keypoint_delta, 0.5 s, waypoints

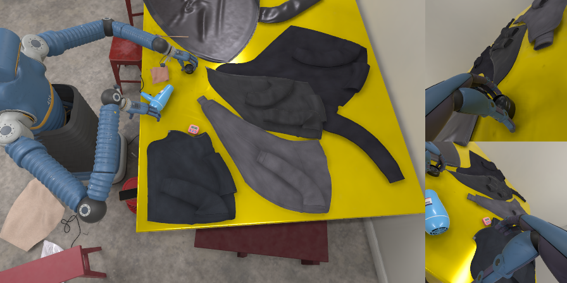R -351 1330 702, 0 100 0, 100 0 7, 116, tips 15 -27 139, 23 111 142, 6 111 142, -11 111 137. L -156 1514 1138, 23 97 -1, -97 23 4, 63, tips 15 -2 143, 23 -78 142, 6 -81 142, -10 -79 138. Camera 2292, 0 92 39, 100 0 0

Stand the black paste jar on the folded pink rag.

R500500500500500500500500500 L500500500517496499483504501t500488502i499506500m500504500r500505499
